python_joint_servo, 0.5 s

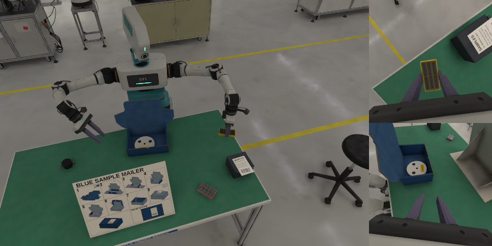R joints 98 66 -83 92 -62 78 -43, 513 -264 144, 19 54 -82, 94 -34 0, 40. L joints 118 52 -121 56 -71 93 72, 536 492 109, 0 0 -100, 95 -30 0, 49. Torso joints 256. Base. Camera 1448 127 1182, -69 8 -72, 12 99 -1
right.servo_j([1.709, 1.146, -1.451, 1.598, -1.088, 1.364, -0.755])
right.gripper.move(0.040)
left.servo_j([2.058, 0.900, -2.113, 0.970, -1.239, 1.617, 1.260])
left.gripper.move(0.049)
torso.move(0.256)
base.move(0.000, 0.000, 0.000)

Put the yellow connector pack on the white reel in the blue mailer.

right.servo_j([1.708, 1.147, -1.451, 1.597, -1.087, 1.364, -0.756])
left.servo_j([2.064, 0.894, -2.111, 0.964, -1.240, 1.628, 1.259])
left.gripper.move(0.038)
base.move(0.000, 0.000, -0.007)
